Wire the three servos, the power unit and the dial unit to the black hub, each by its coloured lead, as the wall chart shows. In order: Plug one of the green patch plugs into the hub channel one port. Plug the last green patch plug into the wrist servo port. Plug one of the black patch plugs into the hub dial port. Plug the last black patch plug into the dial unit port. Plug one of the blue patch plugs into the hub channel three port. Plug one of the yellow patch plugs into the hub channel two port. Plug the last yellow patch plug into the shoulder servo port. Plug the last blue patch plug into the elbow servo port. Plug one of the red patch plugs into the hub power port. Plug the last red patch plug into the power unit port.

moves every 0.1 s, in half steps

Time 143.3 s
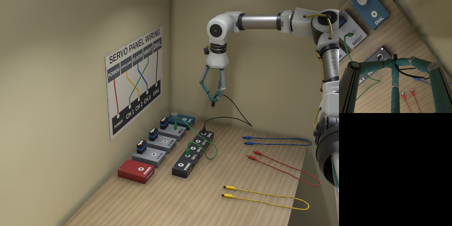C527 R544662602500600509600500493001t500493700i507503699m495503698e625579556

hold
hold
R469504522498484497500
R437510546494470492500
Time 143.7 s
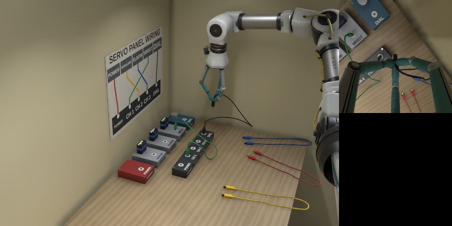C527 R543662602500600509600500494001t500493700i507503699m495503698e624579556

R410518566492458489500
R403524571492454486500
R405526567493454488500
R410532560493456490500
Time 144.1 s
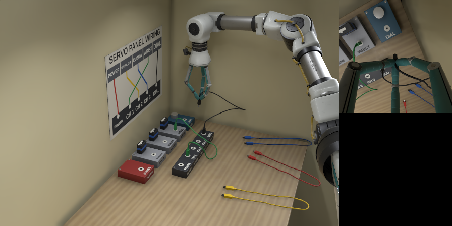C527 R529665614507600505598493518001t500493700i507503699m495503698e599585559

R424548548495466494500
R446562535498476497500
R469568518500486500500
R486568508
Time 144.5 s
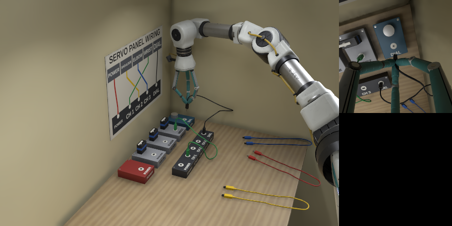C527 R518674621510599503594490534001t500493700i507503699m495503698e581595559

R494552502
hold
hold
hold
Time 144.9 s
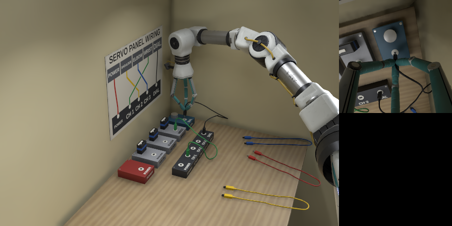C527 R517681621509600503593490535001t500493700i507503699m495503698e580598560

hold
hold
hold
hold
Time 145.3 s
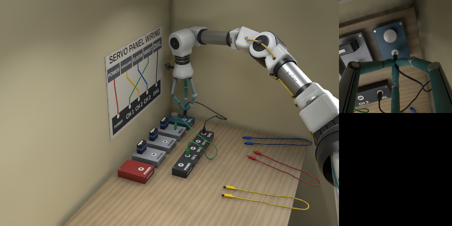C527 R517681621509600504593491535001t500493700i507503699m495503698e580598560

hold
hold
hold
hold
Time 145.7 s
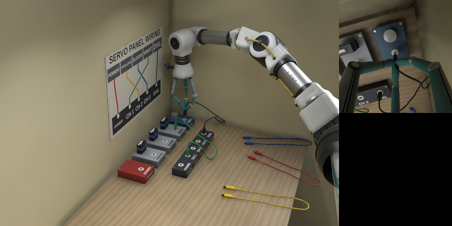C527 R517681621509600504593491535001t500493700i507503699m495503698e580598560

R504502495
R502508496
hold
R502504496
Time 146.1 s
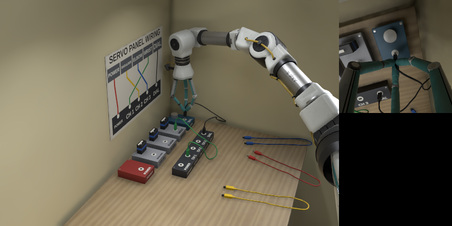C527 R517683621509600503593490535001t500493700i507503699m495503698e580598560

hold
hold
hold
hold
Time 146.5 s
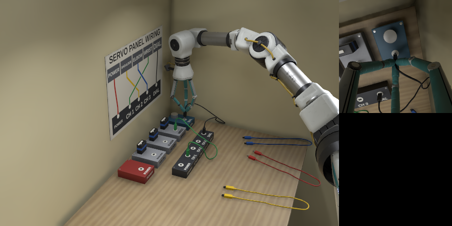C527 R517683621509600503593491535001t500493699i507503699m495503698e580598560

hold
R504494495
hold
hold
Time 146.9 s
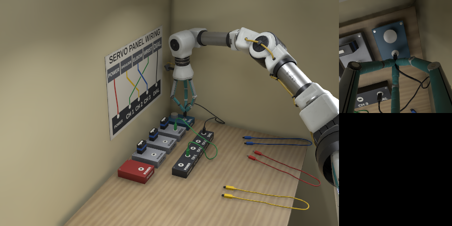C527 R517683621509600504593491535001t500493699i507503699m495503698e580598560

hold
R505498496
hold
hold
R504502495
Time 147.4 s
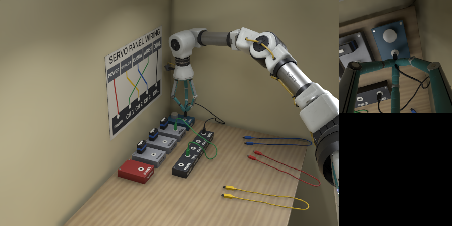C527 R517683621509600503593491535001t500493699i507503699m495503698e580598560

R504506495
R503508498
R501510502
R498510504t500505498i493497497m503498499
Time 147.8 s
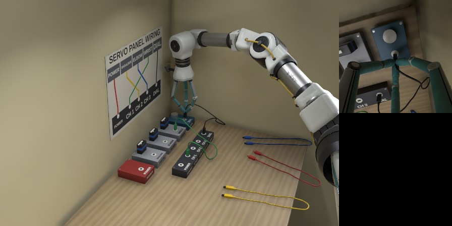C527 R517684622509600504593491535000t500493699i507503699m496503698e580599561

R498512507t500508497i492497497m504497498
R499516506t500511497i494497498m506495498
R501520502t500511496m508493497
R503520498t500512496m507491497
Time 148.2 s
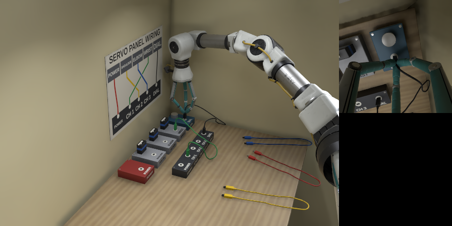C527 R516686623509600504593491535001t500495699i507506699m496505698e578601561

R505524496m507489497
hold
Rt500500501
Ri493495497
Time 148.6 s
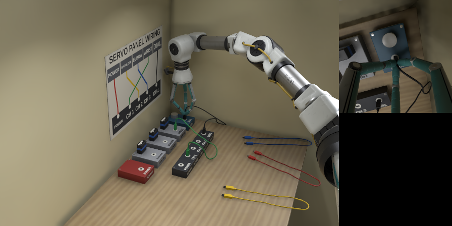C527 R516687623509600504593491535001t500495699i507506700m495503699e578602561

Rt500501500i493496498m506492498
Rt500505498i493498498m506494498
Rt500508496
R504508499t500510496
R504504499
R504498499
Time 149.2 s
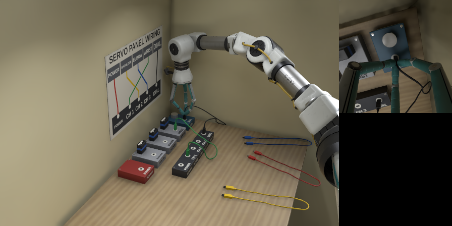C527 R516687623509600504593491535001t500494699i507507699m495503698e578602561

R504494499
R504492499
Rt500502500
Rt500504500
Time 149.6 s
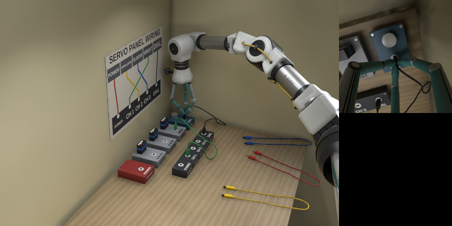C527 R516687623509600503593490535001t500494699i506507699m495502699e578602561

Rt500506499i494497498
R502494496t500510497m506496498
Rt500512495
Rt500496499i506504500m494503500
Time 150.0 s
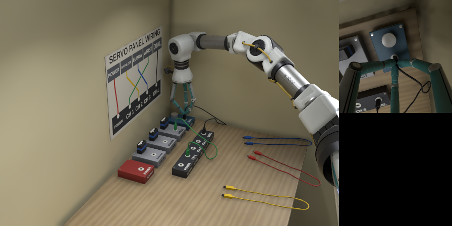C527 R516687623509600503593491535001t500494700i506507700m494502700e578601561

Rt500496499i505502499m495502499
Rt500496499i506501499m495503499
Rt500493500i504501500m494504500
Rt500493501i503500501m496503501
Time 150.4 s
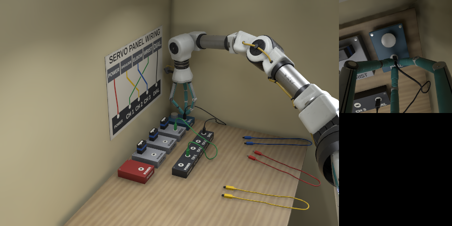C527 R516687623509600504593491535014t500489698i512509699m488505699e578601561

Rt500496501i501499501m498502501
hold
Rm501501500
Ri500499500
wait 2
R505462494
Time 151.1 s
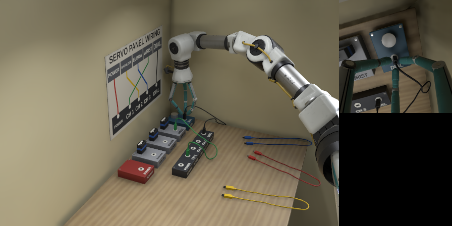C527 R516687623509600503593491535018t500485699i513508700m486508700e578601561

R508428494
R508396494
R510392493
R507420492
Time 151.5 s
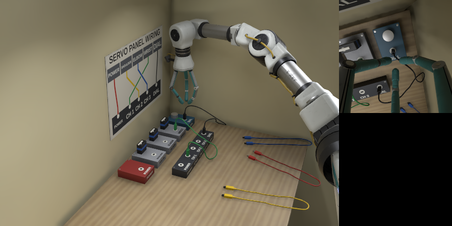C527 R517672623508600504593491535018t500485699i513508700m486508700e579596559

hold
hold
hold
hold
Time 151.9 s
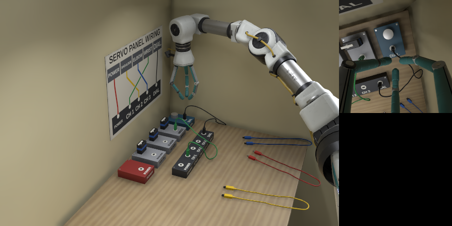C527 R517669623509600504593491535018t500485699i513508700m486508700e579595558

B497502500
B487508500
B473516500
B460524500
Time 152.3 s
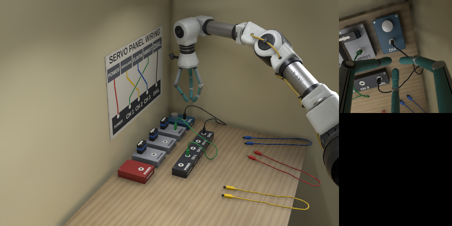C527 R523670618509600503593490535018t500485699i513508700m486508700e583594554

B453529500
R503492488 B452530501
B457526501
R503502498499500498500 B466520500
